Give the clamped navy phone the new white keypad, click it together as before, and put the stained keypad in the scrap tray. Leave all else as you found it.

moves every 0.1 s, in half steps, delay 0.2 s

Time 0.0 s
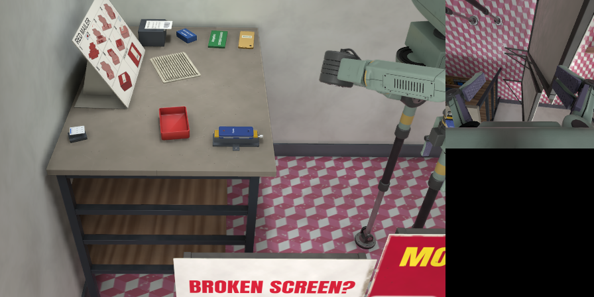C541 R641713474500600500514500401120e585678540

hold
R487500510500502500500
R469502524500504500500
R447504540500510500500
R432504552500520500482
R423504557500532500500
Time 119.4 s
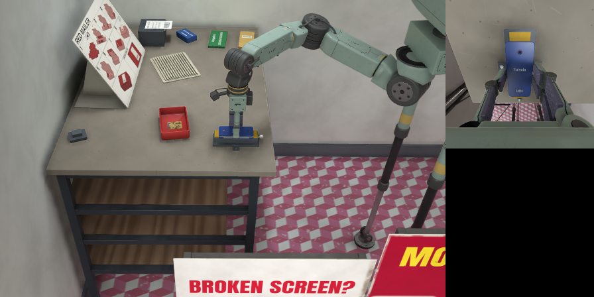C541 R517749565499600500500500600048e582694627

hold
hold
hold
R500516500
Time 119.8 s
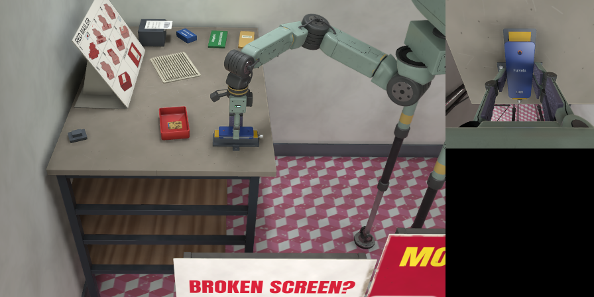C541 R517750565499600500500500600048e581694628

R500506500
R500502500
R500500500
hold
hold
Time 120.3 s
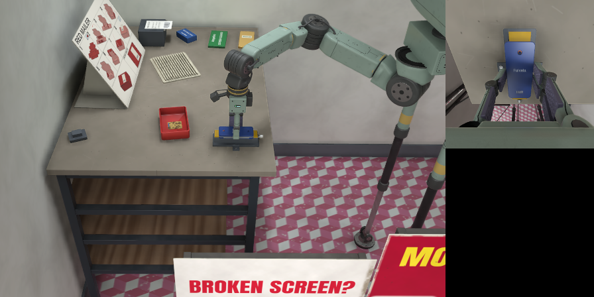C541 R517750565499600500500500600048e582694628

hold
hold
hold
R500500500500500498510
R500500500500500498504
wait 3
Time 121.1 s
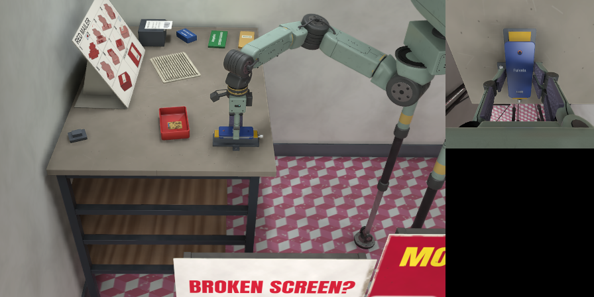C541 R517750565500600500500500600052e582694627

hold
R500488500
R500474500
R502456500
R504442501
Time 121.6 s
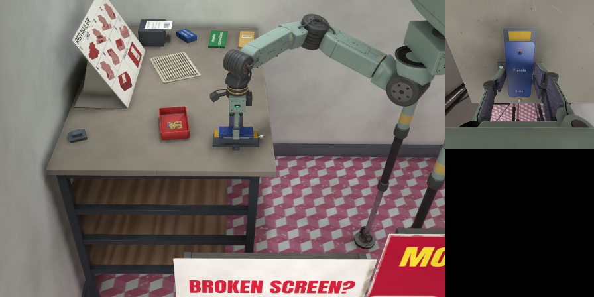C541 R517748565500600500500500600052e582693627

R512432502
R523430503e515474506
R537448505
R547474506500500500500
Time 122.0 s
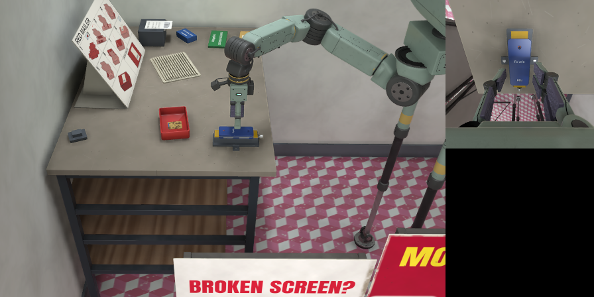C541 R520733565500600500500500600052e584687627

R545490506
R535498503
R518500502
hold
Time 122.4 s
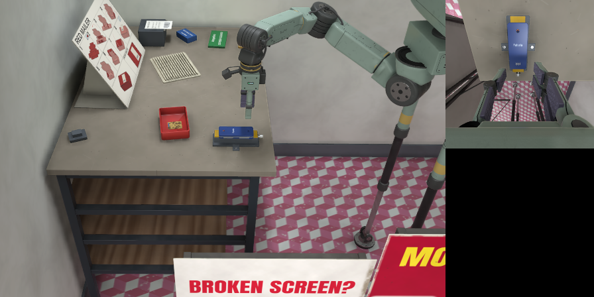C541 R529730566499600500500500600052e588684632

hold
R500502500
hold
hold
